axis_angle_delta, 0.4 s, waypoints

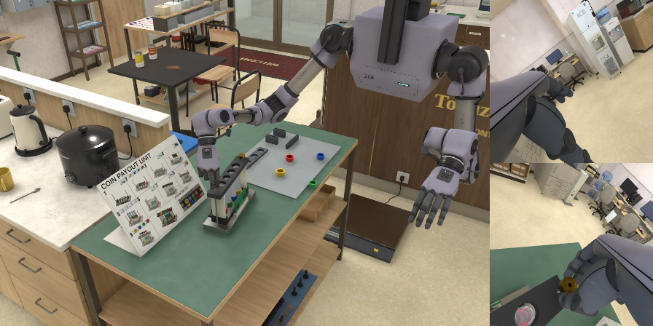R 546 -392 227, -1 -2 -100, 69 72 -2, 21, tips 14 29 124, 22 64 126, 5 64 125, -12 43 55, -28 40 50. L 470 293 367, 34 -3 -94, -94 -3 -33, 96, tips 15 12 123, 26 -105 124, 5 -106 125, -16 -106 122, -40 -102 103. Base. Camera 1458 512 1116, -65 -54 -53, -63 78 -3

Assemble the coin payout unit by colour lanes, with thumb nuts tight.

right position: 0.1 0.0 -0.7; rotation: -0.44 -0.38 -0.82 0.1; gripper: 0.5; thumb: 0.2 1.2 -0.3; index: -0.1 -0.9 -0.3; middle: 0.0 -0.4 -0.2; ring: 0.0 0.0 0.0; little: 0.0 0.0 0.0
left position: 0.0 0.0 0.0
base: 0.0 0.0 0.0
